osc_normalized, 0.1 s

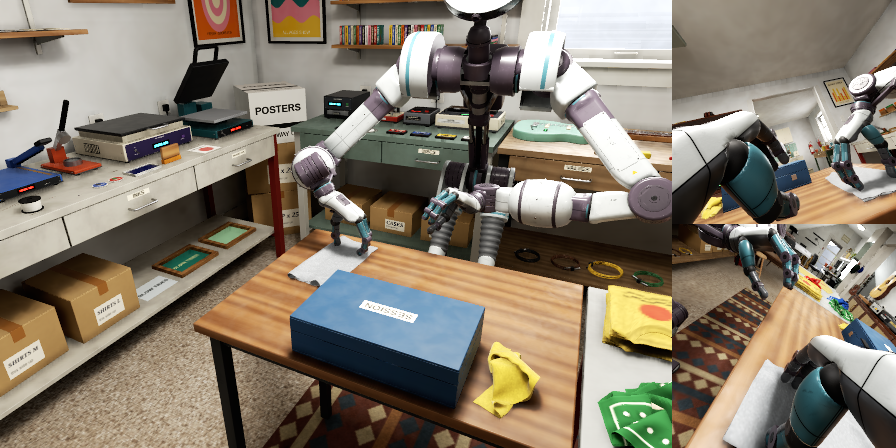R 550 -237 823, 0 0 -100, 14 99 0, 70, tips 21 13 153, 30 103 155, 6 103 154. L 446 -21 892, 74 -43 -52, -57 1 -82, 46, tips 22 -25 153, 30 -91 155, 6 -91 155. Base. Camera 1655 294 1456, -80 -42 -42, -45 89 -2

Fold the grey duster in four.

[-0.002, -0.001, -0.003, 0.000, 0.000, 0.000, -0.18, 0.000, 0.000, 0.000, 0.000, 0.000, 0.000, 0.000, 0.000, 0.000, 0.000, 0.000, 0.000, 0.000, 0.000, 0.000, 0.22, 0.000, 0.000, 0.000, 0.000, 0.000, 0.000, 0.000, 0.000, 0.000, 0.000, 0.000, 0.000]
